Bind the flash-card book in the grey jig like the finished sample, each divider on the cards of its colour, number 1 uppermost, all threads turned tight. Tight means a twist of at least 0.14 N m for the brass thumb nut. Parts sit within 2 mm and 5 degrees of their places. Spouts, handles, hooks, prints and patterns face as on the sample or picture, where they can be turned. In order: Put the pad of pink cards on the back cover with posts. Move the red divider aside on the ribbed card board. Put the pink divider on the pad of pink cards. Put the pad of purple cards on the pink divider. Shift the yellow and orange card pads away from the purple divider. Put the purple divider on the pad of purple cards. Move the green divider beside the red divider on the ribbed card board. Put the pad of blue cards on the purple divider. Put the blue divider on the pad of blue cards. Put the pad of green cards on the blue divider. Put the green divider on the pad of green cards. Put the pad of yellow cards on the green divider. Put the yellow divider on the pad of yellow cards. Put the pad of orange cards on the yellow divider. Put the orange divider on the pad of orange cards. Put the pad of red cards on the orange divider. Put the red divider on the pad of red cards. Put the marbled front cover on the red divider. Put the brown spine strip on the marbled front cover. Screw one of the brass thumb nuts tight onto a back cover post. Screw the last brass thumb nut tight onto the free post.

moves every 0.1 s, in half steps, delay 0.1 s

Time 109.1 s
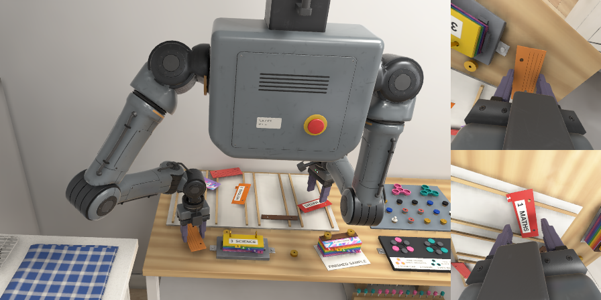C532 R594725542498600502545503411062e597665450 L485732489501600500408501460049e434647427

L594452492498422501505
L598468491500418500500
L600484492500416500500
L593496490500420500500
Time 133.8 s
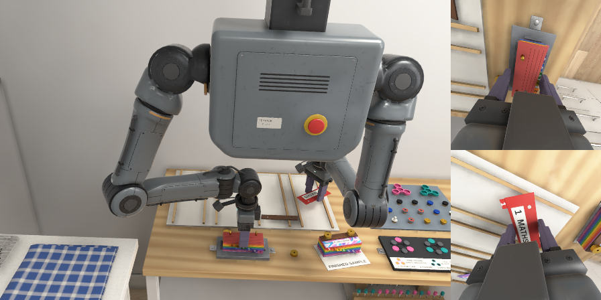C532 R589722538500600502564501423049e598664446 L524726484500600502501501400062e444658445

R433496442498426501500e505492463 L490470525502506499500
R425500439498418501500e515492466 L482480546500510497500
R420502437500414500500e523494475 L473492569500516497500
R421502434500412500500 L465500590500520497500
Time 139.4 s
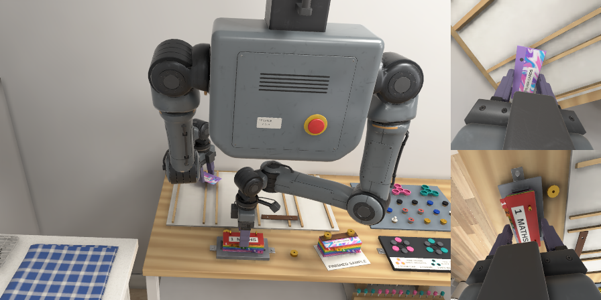C532 R524727484500600500500500600062e603665455 L492726570513599503439510421049e480662482

R505480506500500500495 L526472445498488504500
R519476518500502500500 L530488425497484503500
R537478536502504499500 L537496414497480503500
R555486556503504497495 L540500406498478504500
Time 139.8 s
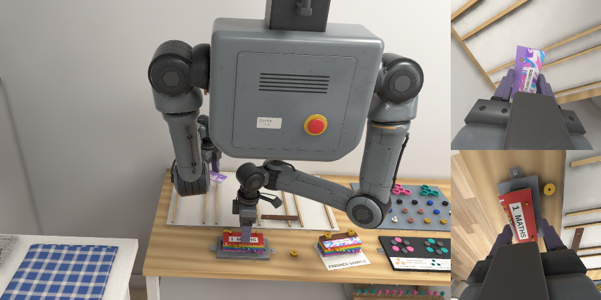C532 R526723486500600500500500600058e601664450 L497720559510599503446508416049e484664472

R565494571502504496500 L542502402498478504500
R567498577502506496495 L540502401497478503500
R567500579502506496500 L539502399497478503500
R571504581500506494495 L538502398497478503500
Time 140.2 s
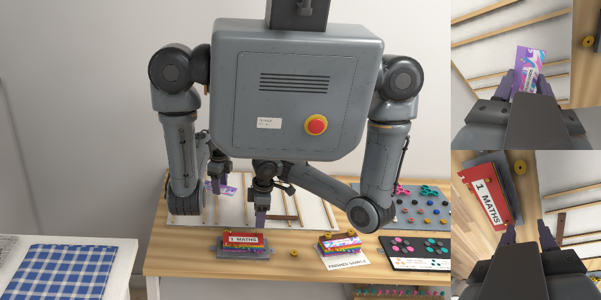C532 R541721502502600501505499600048e599664445 L507720534506600503463505407049e478664447

R567510579500506494500 L536502396497478503500
R554518570500504494495 L536502396497478500500
R542522557500504494500 L536502399497478500500
R525516534502502496496 L537502403497478503500
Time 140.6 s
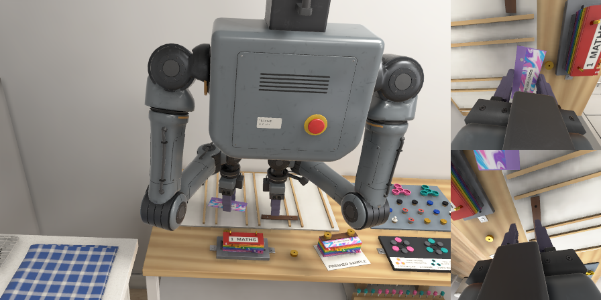C532 R555724518506600500508500600038e598665452 L515721511504600503479503402049e463661435

R512508516 L537502406498478504505
R504504505500500500500 L534502417498480504500
L527502431498484501500
L522500449498488501500
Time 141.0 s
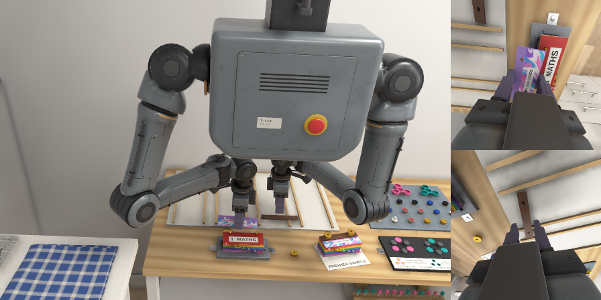C532 R557726522507600500509499600034e600665453 L522721492500600502495502400049e448659441

L515500466498492501500
L510500481500496500500
L505502490500498500500
hold
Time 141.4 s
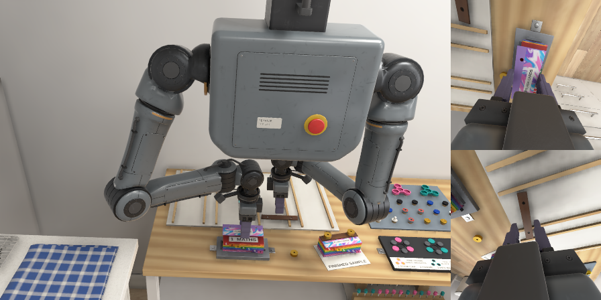C532 R557726522507600500509499600034e600665453 L525721485500600502500502400049e446658443

hold
hold
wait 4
R501504502500502497500 L502500499
R501510502 L503500497
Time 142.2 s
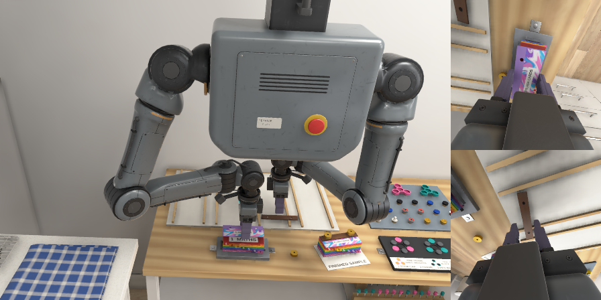C532 R557726522508600500509499600034e600665454 L525721485500600502501502400049e446658444

R503522503500502497500 L503504497498500501500
R504534502 L500508497
R507540502500502500500 L500512497
R504538502 L500516500
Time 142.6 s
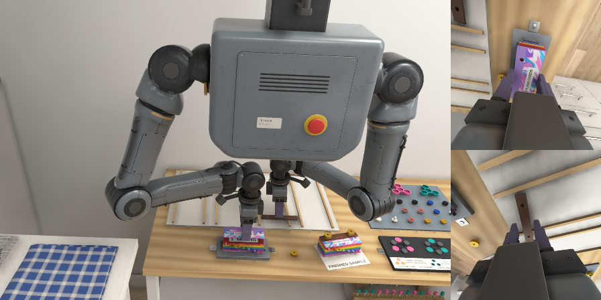C532 R558732522509600500510499599034e605665458 L526722484499600501501501400049e446659444

R503526500 L500518500
R502512499 L500518500
R499504498 L500512500
R500502500
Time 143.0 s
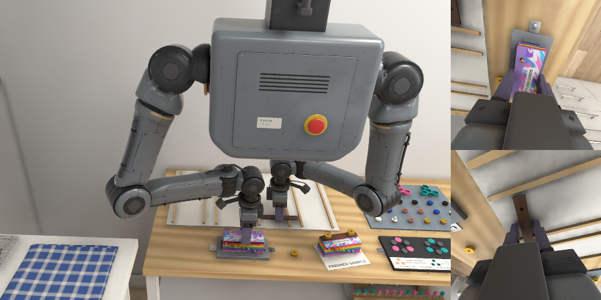C532 R559737522509600500511499599034e610664463 L526726484499600501500501400049e446659446

L500502500
hold
hold
R500500500500500500484
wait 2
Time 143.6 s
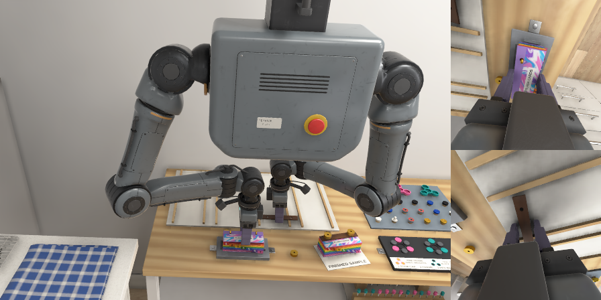C532 R559737522509600500511499599034e611664463 L526726484499600501501501400049e446659446

hold
hold
hold
R500500500500500500495
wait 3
Re501500492
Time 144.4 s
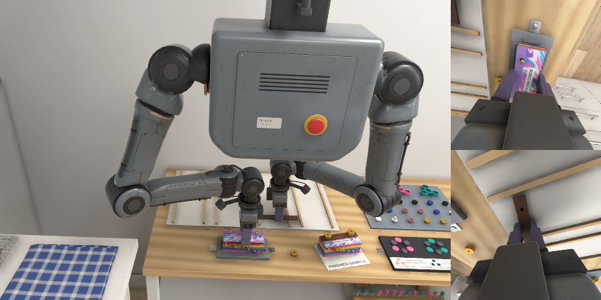C532 R559737522509600500511499599021e611664463 L526726484499600501501501400049e446659446

Re500500482
Re503500479
Re504500480
Re504500483
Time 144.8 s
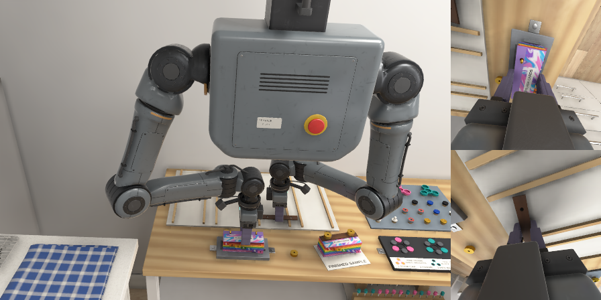C532 R559737522509600500511499599021e611664459 L526726484499600501501501400049e446659446

L500500500500500500513
R500496500e504498489
R500492500e501498489
R499482498e498500489
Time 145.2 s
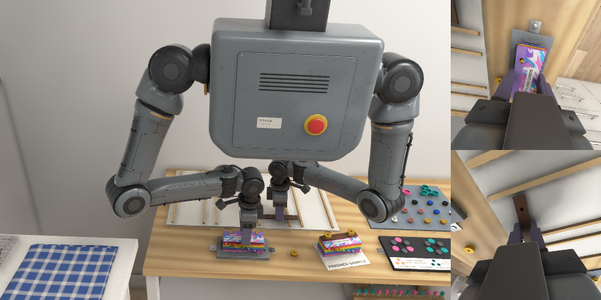C532 R559736522509600500511499599021e611664457 L526726484499600501501501400049e446659446

R500466500
R500452500
R500444500 L500498500
R500450500 L500492500
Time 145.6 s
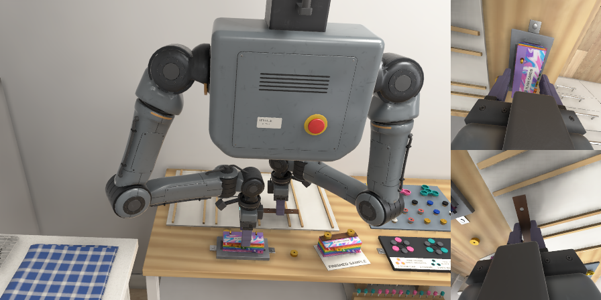C532 R559728522509600500511499599021e609664453 L526726484499600501501501400062e446659446

R500462500 L498484501
R500476500 L494478511
L487476522
R498498501 L478482541
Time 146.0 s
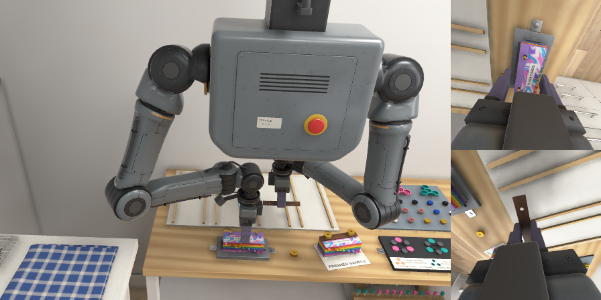C532 R559721522509600500511499599021e605664450 L524722487499600501500501400062e447659442

R496500498 L466492562
R491500492 L454498581
R484500485501498502500 L444500594500500500500
R473500473500496503500 L438498602
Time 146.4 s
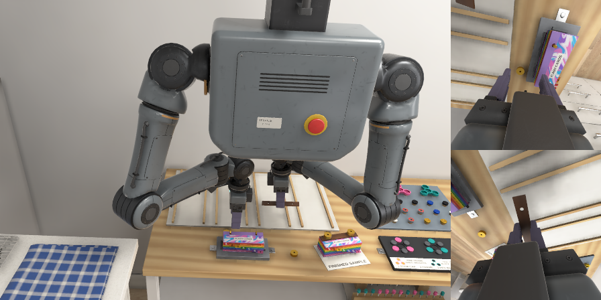C532 R557721521509600500511499599021e605664450 L516721500499600501500501400062e454659436

R464500462500496503500 L437500604500500500495
R456500456500496503500 L437500607
R453500453500496503500 L439498610
R449500451500496506500 L438498611
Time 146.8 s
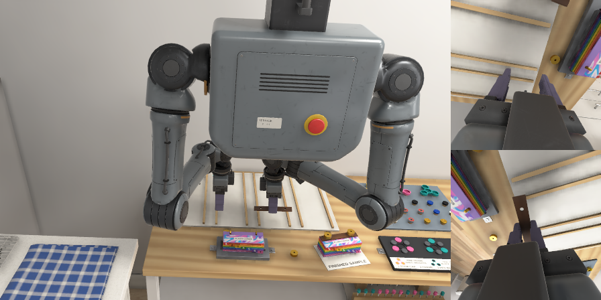C532 R549721512507600501508499600021e607664448 L502721523500600500501500400059e471662438

R448500450500496506500 L436498609501500502495
R449502449500496503500 L440498604
R448502450500494503500 L444498600500500500495
R449500451500494506500 L452498585
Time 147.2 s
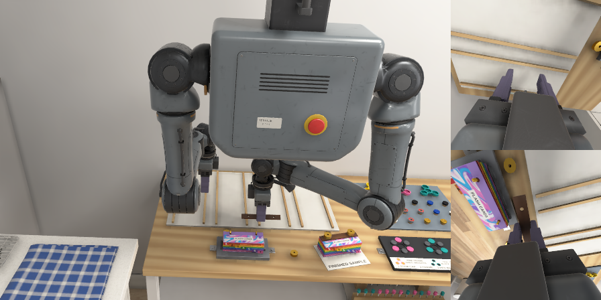C532 R536721500504600501504498600021e608664450 L488721549500600499501499400047e479665461

R452500452500496506500 L462498566
R458500455500496503500 L473500542
R464500462500496503500 L484500525
R475500474 L492498512
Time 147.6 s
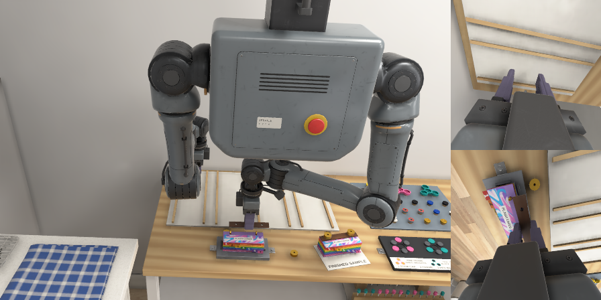C532 R527721491501600502501498600021e608664452 L482721559500600500500500400047e478664470

R487500485 L498500504
R493500492
hold
R497500500
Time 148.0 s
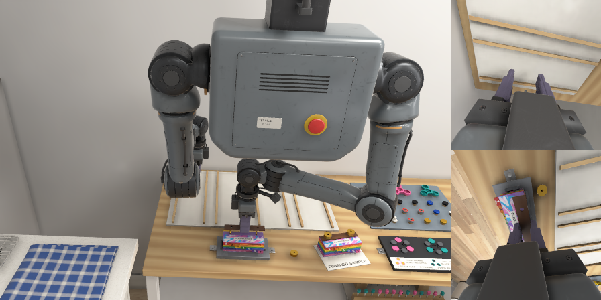C532 R525721488501600502500498600021e607664454 L481721560500600500501500400047e477664472

hold
hold
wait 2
R500500497
hold
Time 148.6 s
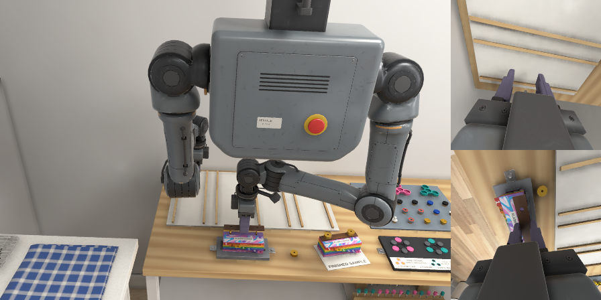C532 R524721488501600502500498600021e607664454 L481721560500600500501500400047e477664472

R500504497
R499510498
R499514498
R500514500
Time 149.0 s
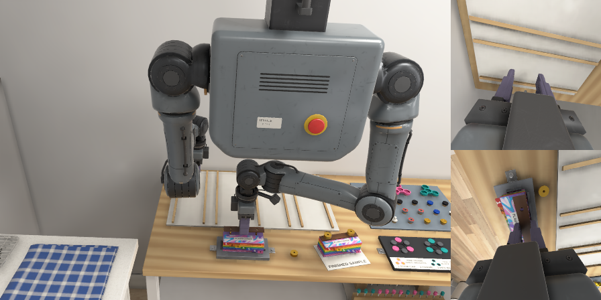C532 R524722487501600502500498600021e607664454 L481721560500600500501500400047e477664472

R500516500
R500516500
R500510500
hold
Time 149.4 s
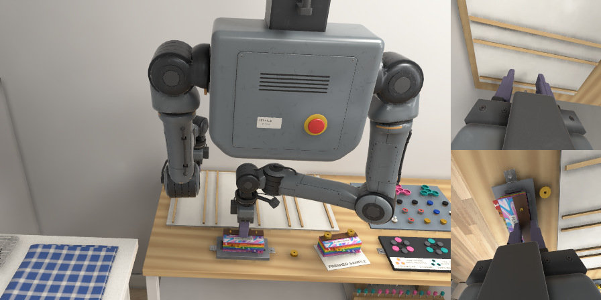C532 R524725487501600502500498600021e607664456 L481721560500600500501500400047e477664472

R500502500
hold
R500500500
hold
R500500500500500500513
hold
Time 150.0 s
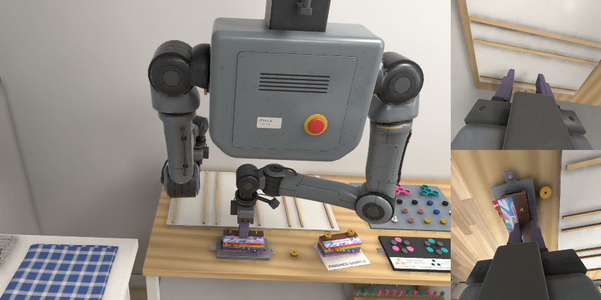C532 R524726487501600502500498600021e608664456 L481721560500600500501500400047e477664472

hold
hold
hold
hold
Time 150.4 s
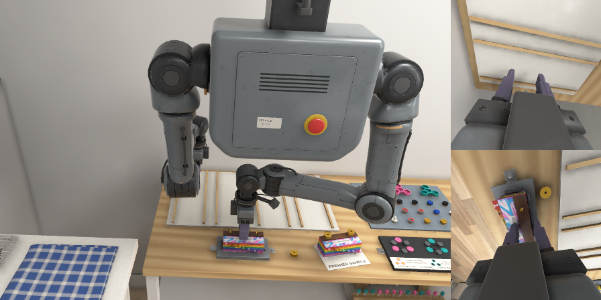C532 R524726487501600502500498600034e608664456 L481721560500600500501500400047e477664472

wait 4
R502498499500498500500
R504490499500496500500
R511482498500492500500
R532480494499474498500
R553482491499452498500
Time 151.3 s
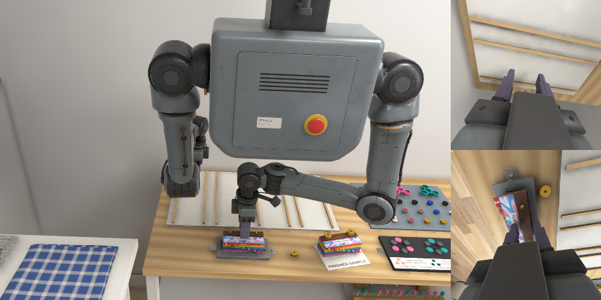C532 R525724487500600502497498600034e608664454 L481721560500600500501500400047e477664472

R576490486499432498500
R590498484497420497500
R596506482497416497500
R595514483497416500500
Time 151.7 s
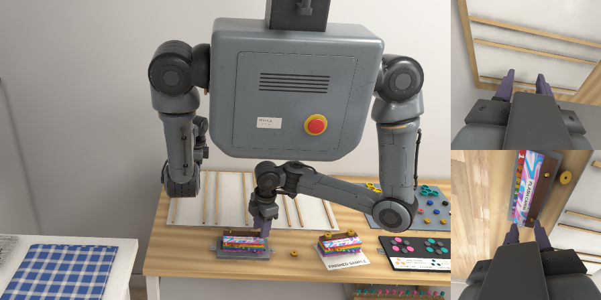C532 R541721485501600501451500587034e617661444 L481721560500600500501500400047e477664472

R593524485497418500500
R584532487497424497500
R561530491499444498500
R539522495497466500500
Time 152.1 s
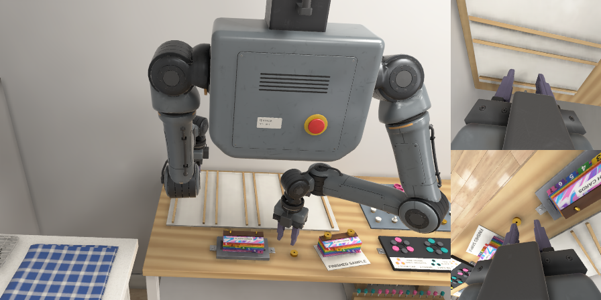C532 R561726481502600500409502542034e632656441 L481721560500600500501500400047e477664472

R519512497499484498500
R503504497500496500500
R499502498
hold
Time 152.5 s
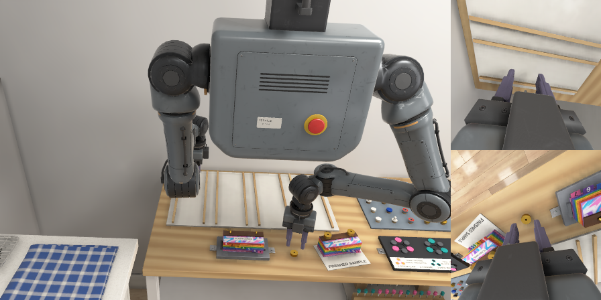C532 R566729480502600499404502527034e639653447 L481721560500600500501500400047e477664472

R500500500
hold
hold
R500500500500490500503
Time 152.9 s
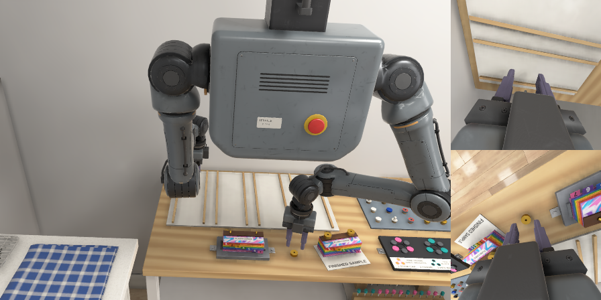C532 R566729480502600499404502527034e639653447 L481721560500600500501500400047e477664472

R500500500498478501500
R501500502500464503500
R501502502501454504500
R503512500500466503500
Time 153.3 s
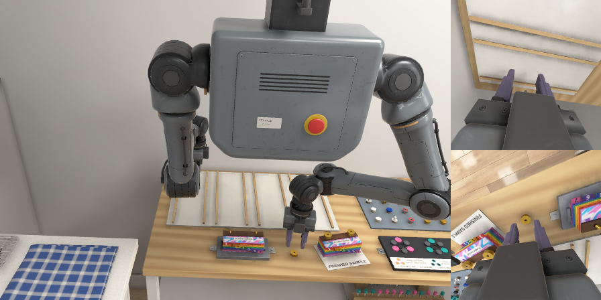C532 R566729480501600499401501512037e640653450 L481721560500600500501500400047e477664472

R502524499500484500500
R499534498
R500538500
R501532502
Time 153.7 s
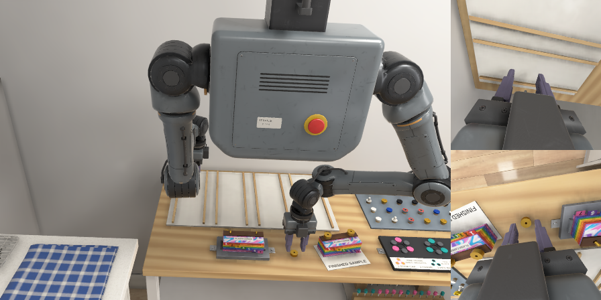C532 R566734480501600500400501495037e644651461 L481721560500600500501500400047e477664472

R500522500
R500510500
R500504500500500503483
R500500500
